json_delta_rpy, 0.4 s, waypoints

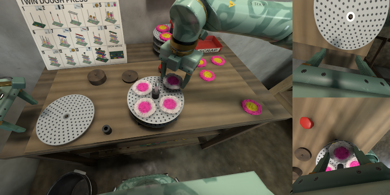R 476 -139 121, -1 0 -100, -70 -71 1, 74. L 423 379 69, 0 0 -100, -100 -1 0, 93. Base. Head -7 56. Camera 206 -8 429, 55 -7 -83, -12 -99 0

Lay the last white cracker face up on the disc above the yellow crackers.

{"right": {"position": {"x": 1.0, "y": 27.5, "z": -15.6}, "rotation": {"roll": 0.4, "pitch": -0.1, "yaw": 0.0}, "grip": 0.66}, "left": {"position": {"x": -0.1, "y": -0.2, "z": 0.1}, "rotation": {"roll": 0.0, "pitch": 0.0, "yaw": 0.1}}, "base": {"forward": -0.1, "left": 0.0, "turn_left": 0.0}}
